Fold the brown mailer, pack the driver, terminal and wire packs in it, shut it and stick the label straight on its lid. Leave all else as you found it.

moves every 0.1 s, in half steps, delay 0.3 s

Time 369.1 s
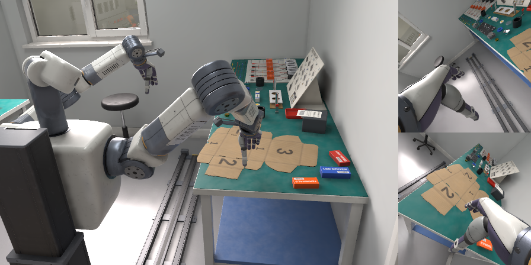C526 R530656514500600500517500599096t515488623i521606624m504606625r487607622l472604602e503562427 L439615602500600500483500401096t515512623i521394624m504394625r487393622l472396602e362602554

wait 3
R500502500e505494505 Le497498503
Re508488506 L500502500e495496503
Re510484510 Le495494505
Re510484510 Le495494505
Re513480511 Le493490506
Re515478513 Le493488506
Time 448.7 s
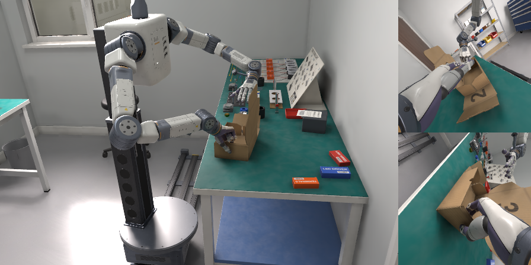C526 R520681568541590486533500595011t513536622i522563624m506562624r490543556l478542551e427625508 L545660646482591462528542586044t575423593i526369609m505360613r483383616l462388595e510600737

Lt479521498l505502481
Lr500500496l502500494
Lt494504499l501500498
hold
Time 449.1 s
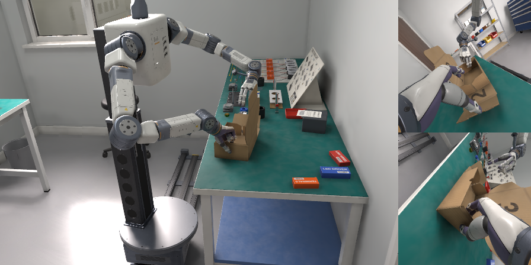C526 R520681568541590486533500595011t513536622i522563624m506562624r490543556l478542551e427625508 L545660646482591462528542586096t523507625i524392623m506393625r490460569l478461563e510600737

hold
Lt498500500
hold
hold
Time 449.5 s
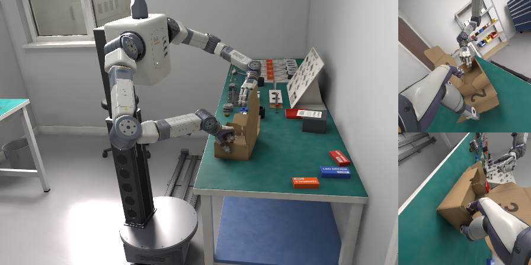C526 R520681568541590486533500595011t513536622i522563624m506562624r490543556l478542551e427625508 L545660646482591462528542586096t516512623i524394624m506394625r490460566l478461560e510600737

hold
L503504503t500496501i500505501m500504500
Rt510526489 L506506507t500488501i500517501m500512500
L507512513500500498500t500488501i500516501m500512500
L508516517t500487500i500513500m500512500
L509520522502500498500t500488500i500513500m500512500
L512520526t500487500i500513500m500512500
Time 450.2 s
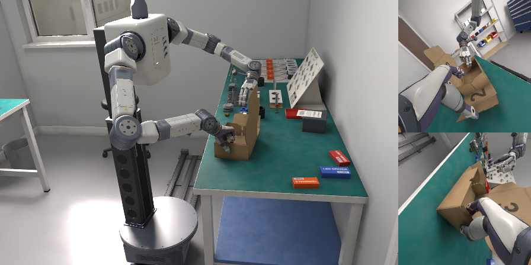C526 R520681568541590486533500595011t513536622i522563624m506562624r490543556l478542551e427625508 L546660646482591462527542587094t515508624i524400625m506398625r490460566l478461560e510601737

L515522527503500497500t500486500i500513500m500512500e500496502
L515524527t500488500i500505500m500512500e500494502
L515524527501500496500t500490500i500504500m500511500
L513524528501500496500t500498500i500503500m500505500
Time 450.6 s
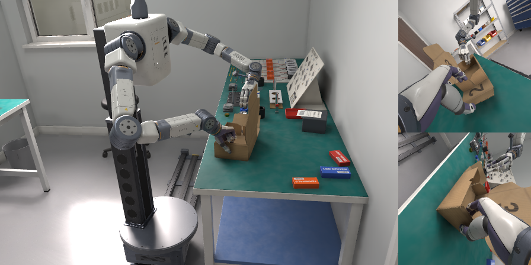C526 R520681568541590486533500595011t513536622i522563624m506562624r490543556l478542551e427625508 L547664651483591462528541587060t515492624i524419625m506414625r490460566l478461560e509601737

Rm499482490 L513524528t500498500m500503500
L513522528502500498500i500501500
L514524525502500498500t501490498i500504499m500506498r500500498l501499498
L512524524502500498500t500497500i500502500m500502500r500500499l501500500
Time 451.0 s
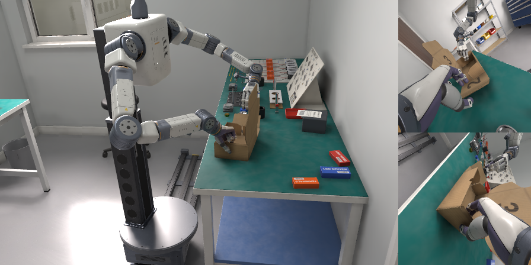C526 R520681568541590486533500595011t513536622i522563624m506562624r490543556l478542551e427625508 L550668656486592463529540587038t515480624i524426625m506427625r490460566l478461560e509601737

Ri499485494m503484492 L510524518t501489498i499506499m500505498r500500498l500500498
L507524513t499503501i500499501m500498501r500500501l500500501
L503526503498500500500
L502528498t499506501
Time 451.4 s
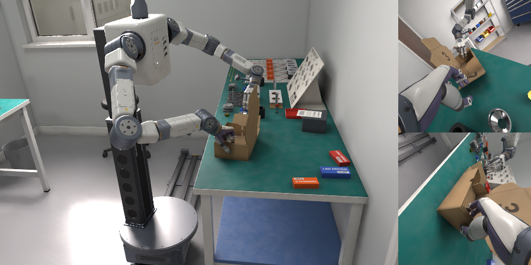C526 R520681568541590486532500595011t513536622i522563624m502560623r490543556l478542551e427625508 L552673662487592464530539587029t516475623i524430625m506431624r490460565l479461559e508602737

L499530496496500501500
L499528496496500501500i500499500m500499500
L499526496496500501500
L501522496
